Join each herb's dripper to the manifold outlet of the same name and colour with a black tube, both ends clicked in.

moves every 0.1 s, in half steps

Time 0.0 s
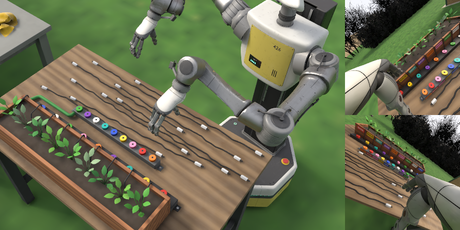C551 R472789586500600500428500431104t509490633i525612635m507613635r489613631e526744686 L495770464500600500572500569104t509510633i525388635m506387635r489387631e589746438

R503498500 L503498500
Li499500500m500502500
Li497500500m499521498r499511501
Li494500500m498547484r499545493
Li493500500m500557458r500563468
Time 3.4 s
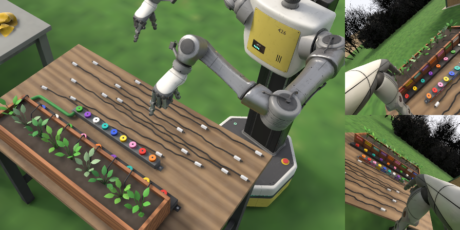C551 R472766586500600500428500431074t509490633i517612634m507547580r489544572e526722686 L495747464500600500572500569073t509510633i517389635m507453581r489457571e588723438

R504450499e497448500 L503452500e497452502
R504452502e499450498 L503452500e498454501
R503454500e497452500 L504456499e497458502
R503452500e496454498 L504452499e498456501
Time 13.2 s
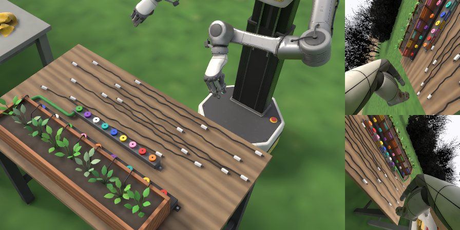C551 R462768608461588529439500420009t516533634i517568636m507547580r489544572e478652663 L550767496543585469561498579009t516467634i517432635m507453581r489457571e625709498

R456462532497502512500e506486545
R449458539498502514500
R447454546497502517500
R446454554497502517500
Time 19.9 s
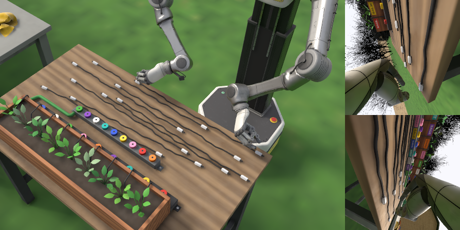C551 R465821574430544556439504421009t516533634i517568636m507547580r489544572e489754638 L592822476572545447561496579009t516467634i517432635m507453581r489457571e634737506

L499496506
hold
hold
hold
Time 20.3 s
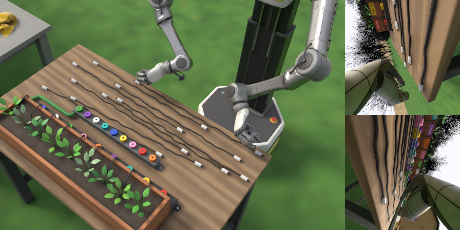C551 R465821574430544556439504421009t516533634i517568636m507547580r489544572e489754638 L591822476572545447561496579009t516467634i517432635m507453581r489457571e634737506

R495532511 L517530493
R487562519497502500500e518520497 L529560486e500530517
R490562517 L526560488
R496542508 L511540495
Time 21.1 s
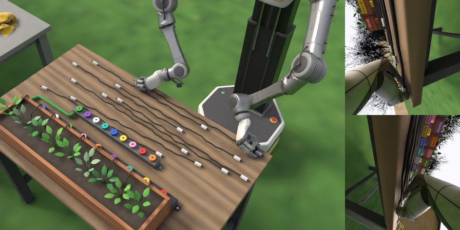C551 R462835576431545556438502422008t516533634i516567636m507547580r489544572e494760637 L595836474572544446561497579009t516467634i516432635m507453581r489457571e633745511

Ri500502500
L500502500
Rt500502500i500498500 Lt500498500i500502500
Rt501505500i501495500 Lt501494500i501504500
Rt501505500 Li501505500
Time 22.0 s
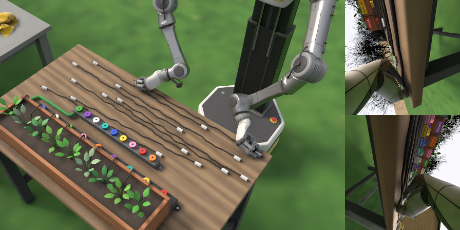C551 R462835576430545556438502421002t516537635i517565636m507547579r489544571e494760637 L595836474572544446562497579002t516462634i517434636m507453579r489457571e633745511

Rt503530488i506468486m500500496r500500497 Lt503473489i506529487r500500497
Rt503529488m500500497r500500497 Lt503473489m500500497r500500497
R506494501t503528488m500500497r500500497 L500498507t503474489i502529487m500500497r500500497
R507480500t503528488m500500497r500500497 L498478507t502473489m500500497r500500497
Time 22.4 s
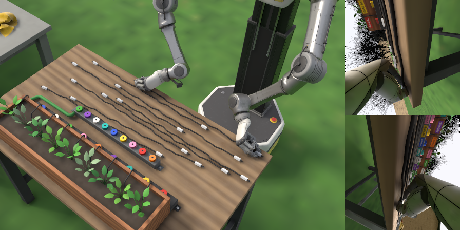C551 R462835576431545556438502421000t517539634i517564636m507547575r489544567e494760637 L595835474572544446562497579000t517461634i517436635m507453575r489457567e633745511

R510462497t503528488m500500497r500501497 L494458509t502476490i505524490m500500497r500499497
R512448496t502521492i504476491m500500497r500501497 L492448513t501484494i503516494m500500497r500499497e499468481
R512450496t502518494i504480493m500500497r500501497 L494452509t500486495i503514495m500500497r500499497e495470484
R509464499t502521492i504477491m500500497r500501497 L496466508t500483494i503517494m500500497r500499497
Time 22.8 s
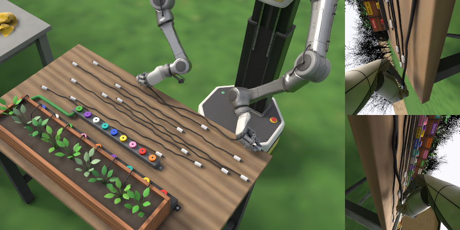C551 R464827575431546556438503421001t517539635i518564637m507548571r489545563e491756639 L594827476571545446562496579001t517461634i517436635m507452571r489456563e634739507

R504482499t502519493i503479491m500500497 L498480504t500485495i503515495m500500497
Rt501513495i501484494m500501497r500501498 Lt499487496i502513496m500499497r500499498
R501498502t501514496r500501499 Lt499487496r500498499
Rt502515495 Lt498487496
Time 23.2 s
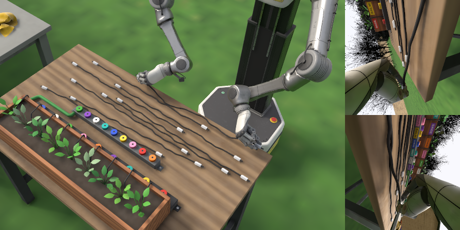C551 R465824575431545556438503421001t516538634i517563636m507549568r489546560e490756639 L593824476572544446561496579002t517461634i518436636m507452568r489454560e634738506

R504496502t502516494 L501496502t499486495i502515495
R503486500498502497500t502518494i503483494 L500486503502498506500t498484494i502516494
R502474499493506490500t502517494 L497472502505494511500t498484494
R502452496487510485500t502517494e475476510 L495452504510490517500t498484494
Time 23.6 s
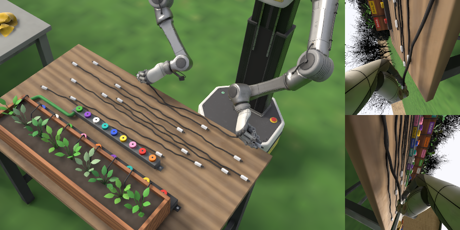C551 R465822574433549556437503422001t517538634i518563636m507549568r489546560e489755640 L593822476571548448560497580001t517461634i517436636m507451568r489453560e636736505

R505436496480512480500t502517494e470470517 L492434506515486524500t498484494
R509424491478514476500t503519493i503480492e471470518 L486422508518484529500t498482493i503517493
R512422489477516475500t503522492i504477491e477474516 L483418510520484530500t498479492i503521492
R514422485476518473500t503525490i504474489e481478511 L479420513520482530500t499476490i504524490
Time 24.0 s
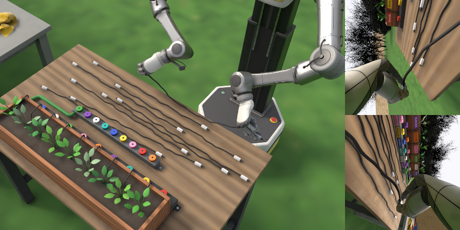C551 R467809573448567553430503428001t517539634i522563636m507549567r489546560e483749644 L590808478564567462552498585001t517461634i517436635m507451568r489453560e644726499

R514424485476518473500t504528488i501471486e484480509 L476422515518482529500t499472488i505527488
R515424484477518475500t505531486i497469483e488484507 L473422514518482529500t499470486i506530485
R515424484477516475500t506535484i504466482e489486505 L475422513520482530500t499467484i506533483
R517424485477516475500t506535483e491488504 L476422515520482530500t499470487i506530486
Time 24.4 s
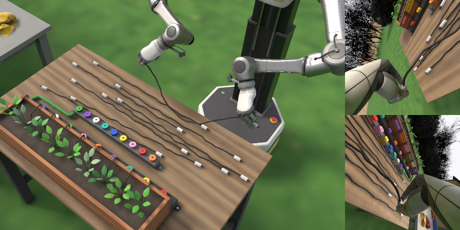C551 R471794569469584545423505437000t517539634i517562636m507549567r489546560e480745647 L584793482551583480542496591000t517460634i517437635m507452567r489453560e651718496

R517424485476516473500t506532485i506470485e492488503 L477422516518484531500t497478492i504522491
R515426487476518473500t505531486i505471486 L476424518518484531500t495484494i502517494m500499499r500500499
R515428487476518473500t505522491i504478491r500501499 L476428518520482530500t495483494
R518430484477516475500t504517495i503483494e494488495 L471432518520482530500t495485494i500515494e514472495
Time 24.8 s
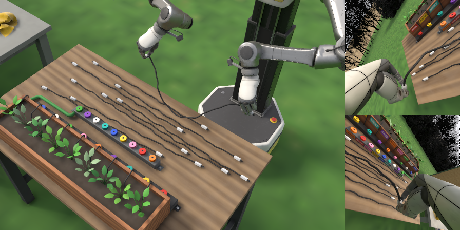C551 R475779565491595531417510446000t517539634i520562636m507549567r489547560e479743648 L578778486533595498532491594001t517461634i517436636m507451567r489453559e657711495

R520432480477516475500t504517494e482468493 L465436520520484530500t495485494i503516494m500500501r500500501
R526438474476516473500t504517494i498482493r500500501e474454492 L460442524520484530500t494485495
R530446470476516473500t505519493i501481492e476452490 L457450529520484530500t495484494
R535450467476516473500t505519493e479454491 L452454530520482530500t495484494
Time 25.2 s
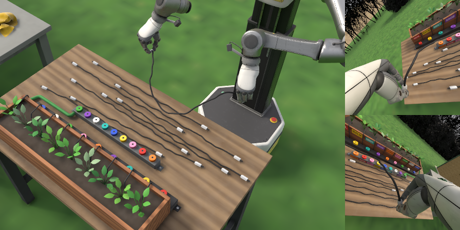C551 R481767559511598514413517453001t517539634i517563636m507549567r489547560e474736647 L569766491511598514523484596002t517462634i518436635m507451567r489453560e658708494

R536450464476516473500t505522492i504477491e481456491 L448456530520482530500t495484494
R537454463476516473500t506525490i503474489e492478489 L449458532518484531500t495483494i502517494
R537454463476518473500t506528488i503471486e504502485 L450458534519484533500t495479492i503521492
R537458466477516475500t507531486i505468484e510516483 L454460531520484530500t496476490i504524489
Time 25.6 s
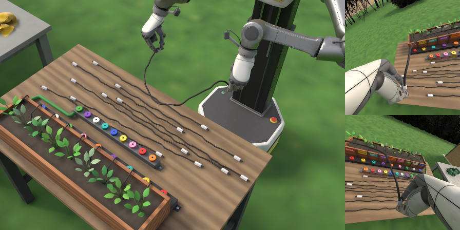C551 R489757550530595495412526460000t517539634i517563636m507549567r489547560e472731645 L557757498486595527516475596001t517461634i518436636m507451568r489453560e657709494

R535460470478514476500t507530487i506470486e511518485 L457464529517486527500t496473488i504527487
R527470476481510481500t507531486i507469485e509516489 L466472522513488521500t497470486i506530485
R518480484488508487500t506524490i505475489 L477480516508492514500t497467484i506532483
R510490493t505516495i503483494r500500499 L490490510504496509500t496470487i504529486
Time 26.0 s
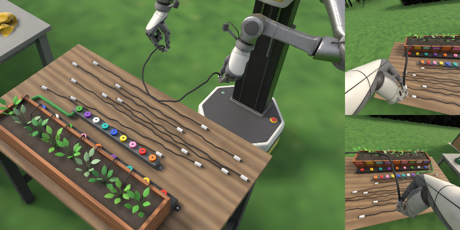C551 R495751544542588480413533463000t517539634i517563636m507549567r489547560e474734643 L548751503470589534512468594001t517461633i517437635m507451568r489453560e655711494

R504494499t505516495 L498496504t494478491i504522490m500500499r500500499
R501496502498500501500t505516495 Lt495485495i502515495
Rt505517494r500500501 Lt494485495i500514495
Rt505517494 Lt494485495
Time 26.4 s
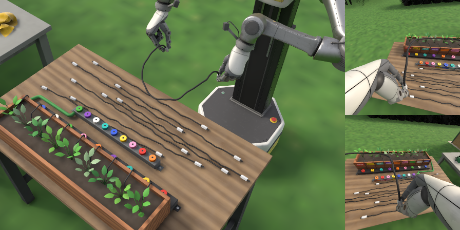C551 R495750543542588479413533464001t517539634i517563636m507549567r489547559e474734643 L548751503468588535512467594002t517461634i518436636m507451567r489453559e655712495

Rt505517494 Lt495484494i502516494m500500501r500500501
Rt505517494 Lt495484494 B501499500
Rt505517494 Lt495484494 B505495500
Rt505517494 Lt495485494 B514486500
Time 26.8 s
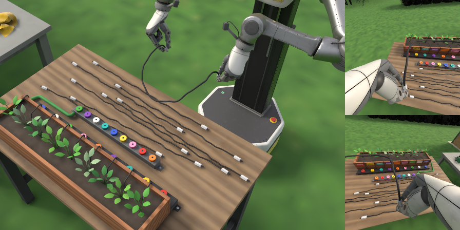C551 R495750543542588479413533464001t517539634i517563636m507549567r489547560e473734643 L547750503467588535512467594001t517461634i519436636m507451567r489453560e654712494

Rt505517494 Lt494485494 B524477500
Rt505517494 Lt494485494 B533468500
Rt505517494 Lt494485495 B539462499
R495502504t505517494 Lt494484495i501515494 B544457500
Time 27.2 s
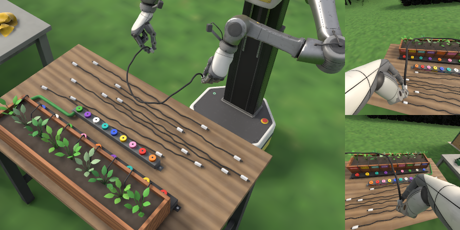C551 R477750540542588479413533464001t517539634i517563636m507549567r489547560e456734640 L529751500468588535512467594002t517461633i519436636m507451568r489453560e636712492

Rt505517494 Lt494484495 B547455500
Rt505517494 Lt495484494 B547454500
Rt505517494 Lt494484494 B545456499
Rt506517494 Lt495484494i503516494 B541460500
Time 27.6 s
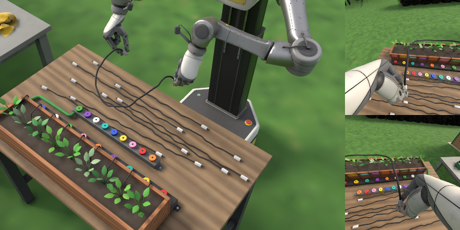C551 R450750537542588479413533464001t517539634i517563636m507549567r489547560e429734636 L502751496468588535512467594001t517461634i517436635m507451568r489453560e610712488

Rt506517494 Lt495485494 B536466500
Rt506516494 Lt494485494 B528473500
Rt506516494 Lt495485495 B519482499
Rt505516494 Lt495485495 B509492500
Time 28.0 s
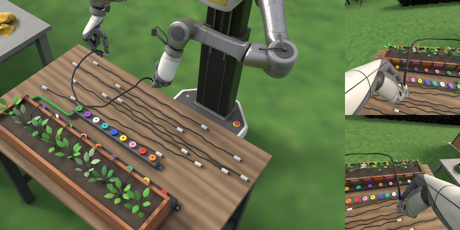C551 R432751534543588479413533464001t517539634i517563636m507549567r489547560e413734634 L485751494468588535512467594002t517461633i518436635m507451568r489453560e593712485

Rt506516494 Lt495485495i502515495
Rt506516494 Lt495484495
Rt506516495 Lt494484495
Rt506516495 Lt494485494
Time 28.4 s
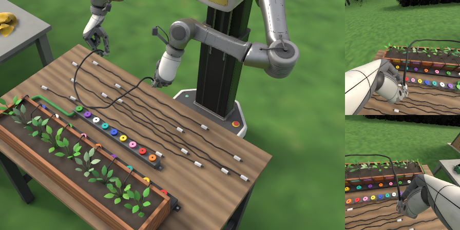C551 R434750534542588479413533463001t517539634i517563636m507549567r489547560e412734634 L486750494467588535512467594001t517461634i519436636m507451568r489453560e593712485

Rt506516495 Lt494485494i501516494
Rt506517494 Lt494485495
Rt506517494 Lt494485495
Rt506516494 Lt495485495
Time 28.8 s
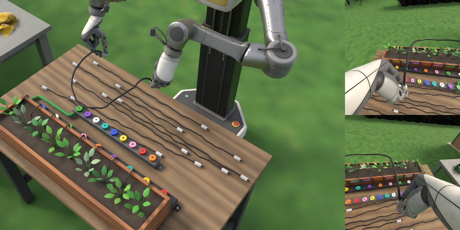C551 R432750534542588479413533464001t517539634i517563636m507549567r489547560e412734634 L485751494468588535512467594002t517461634i518436636m507451568r489453560e592712485

Rt506516494 Lt494485494
Rt506516495 Lt494485494
Rt506516495 Lt494485495
Rt506516495 Lt494485495
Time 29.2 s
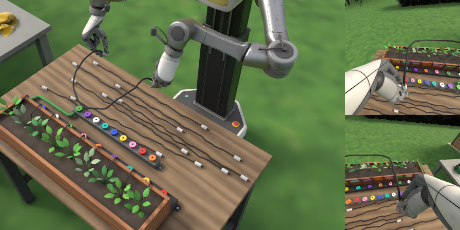C551 R433750534542588479413533464001t517539634i517563636m507549567r489547560e412734634 L485751494468588535512467594001t517461633i518436636m507451568r489453560e593712485

Rt506516494 Lt494485495
R499498496498500501500t506516494 L499500498498498501500t494485494
R493502483497502502500t506516494 L492504493497496502500t494485494
R480510463494502505500t506516495 L480514483494492502500t494485495
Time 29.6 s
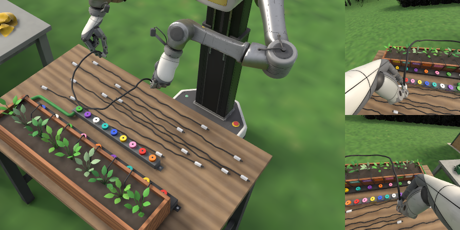C551 R432750532542588478413532464001t517539634i517563636m507549567r489547560e412734633 L484751493467588534511468594002t517461633i518436636m507451568r489453560e592712485

R466518440490504507500t506516495 L466524470490488503500t494485495
R455526421489506508500t505518494i503480492 L456534463486484505500t494483494i502518493
R451532412485508511500t506522492i504477490 L453540463485480506500t495480492i503521491
R455540414485510513500t506525490i505474489 L456552467485478506500t496476491i504524490
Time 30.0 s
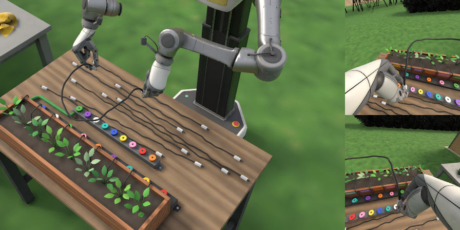C551 R423756517536588470410525465001t517539634i517563636m507549567r489547560e415736625 L476758485462589523502476597001t517461634i517437635m507451568r489453560e584718487

R460550421483510515500t507528488i506471487e527520458 L465562479483478507500t496473489i504527488e457546519
R464566430482510513500t507531486i506468485e530526463 L473574487483478507500t497470487i506530486e462552523
R470580438484510512500t507534484i507465482 L478582494481478509500t497468485i506533483e466560528
R476592446485510513500 L480586497483478507500t497468484e465564533
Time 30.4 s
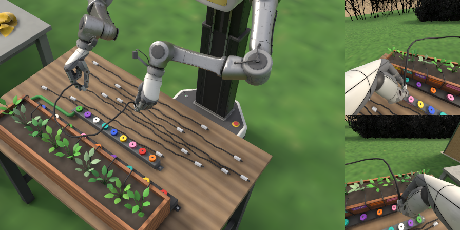C551 R414769501527588460406514469000t517540634i517563636m507549567r489547560e421741617 L469773480455589507487486598001t517461634i518437635m507451568r489453560e576728491

R481600450483508515500 L483586497483478507500t497468484e464562536
R484600457482508513500 L485584496482478506500t496468485e463558537
R487598465484508512500 L485584496482480506500t496468485e462558540
R488592474485510511500 L488582497485480506500t496468485e463554541
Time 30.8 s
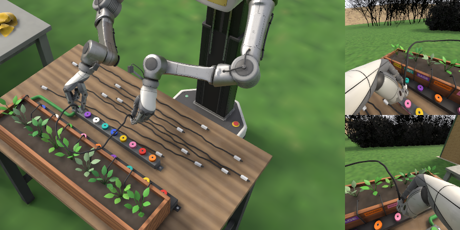C551 R410790491517585450404503473000t517540634i517563636m507549567r489547560e430750613 L465791478452587489473497596000t517460633i518437635m507451568r489453560e570740499

R491582481485508511500 L489578495486482508500t496468485e466548542
R495570489487508509500 L493568498489484505500t496468485e468540538
R498550494490506507500 L496548498491490504500t495468485
R502530499 L499528498494494502500t495470486i505531484
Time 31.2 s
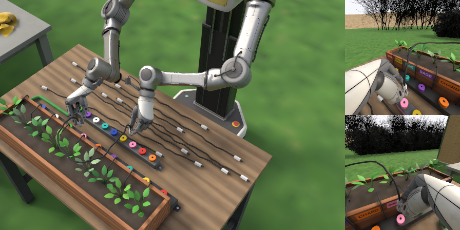C551 R407804487510582443403496478000t517540634i517563636m507549567r489547560e439757610 L463805477451584477463503593000t517460633i518437635m507451568r489453560e564748506

Rt507531486i506467484 Lt492478491i503523490m500500499r500500499
R501500502498500501500t506523491i504475489r500500499 L501500502t494486495i502515494
Rt506515495i503482494m500501499 Lt494486495
Rt506516495i502482493 Lt494485495
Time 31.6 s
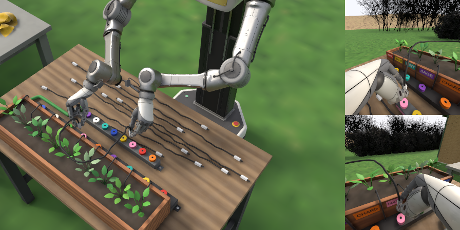C551 R407806487509581442403495478000t517539634i520563636m507549567r489547560e440758610 L462806476451584476462504592001t517461634i518436635m507451567r489453559e563749507

Rt506516495i500481493 Lt494485495m500500501
Rt506516495m500499501 Lt494484495r500500501
Rt506517494i502482493r500500501 Lt495484494i502515495
Rt507517494 Lt495484494
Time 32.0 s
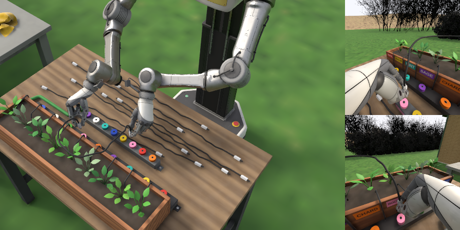C551 R407806487509581442403495478001t517539634i517563636m507549567r489547560e440758610 L462806476451584476462504592002t517462634i518437635m507451568r489453560e563749507

Rt506517494 Lt494484494
Rt506517494 Lt494485495
Rt506517494 Lt494485495
Rt506517494 Lt494485495
